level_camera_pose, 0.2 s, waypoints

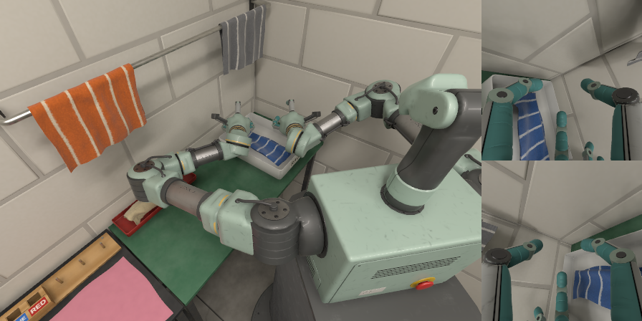R 164 596 826, 0 23 97, -2 97 -23, 66, tips 0 -41 146, 36 20 147, -35 21 147. L -27 596 822, 0 23 97, 3 -97 23, 66, tips 0 41 147, 35 -20 146, -35 -21 147. Base. Camera 1625, -2 72 70, 100 3 0
R541649457500523597498597477066t500500500i500500500m500500500 L493649456500523597503403523066t500500500i500500500m500500500 B500500500

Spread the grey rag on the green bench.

R540646463491512599496599488066t500501500 L492645455491512599504401512066
